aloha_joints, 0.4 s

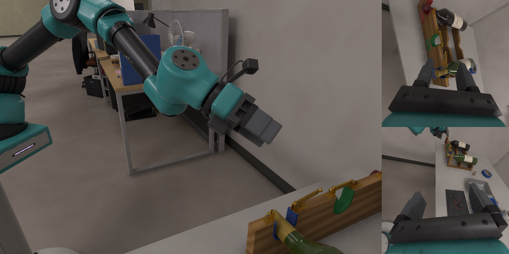R joints 21 10 126 100 40 5, 507 -284 264, 80 50 -33, 60 -67 44, 94. L joints -10 60 71 -123 18 -29, 935 40 201, 86 -7 -50, 27 -78 57, 50. Camera 946 -373 407, -31 85 -43, 94 33 -3
[-0.180, 1.054, 1.232, -2.150, 0.314, -0.503, 0.53, 0.373, 0.171, 2.201, 1.742, 0.691, 0.079, 1.00]

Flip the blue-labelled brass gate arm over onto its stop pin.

[-0.182, 1.034, 1.258, -2.162, 0.318, -0.489, 0.53, 0.372, 0.171, 2.202, 1.743, 0.690, 0.078, 1.00]
